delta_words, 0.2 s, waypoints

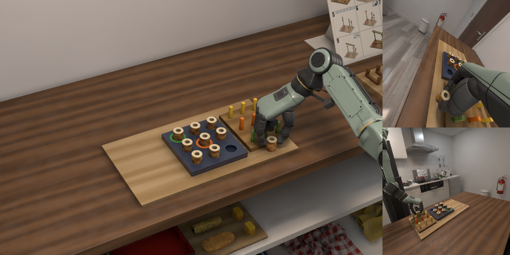R 256 1126 1349, 0 100 0, -99 0 -14, 13, tips 19 32 149, 21 77 151, 8 52 89, -13 49 80. Camera 1174, 2 63 78, 100 -3 0

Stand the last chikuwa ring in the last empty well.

R left 13 up 20 near 2 cw 5 close 13t500504499i501496498m500500496r500500496
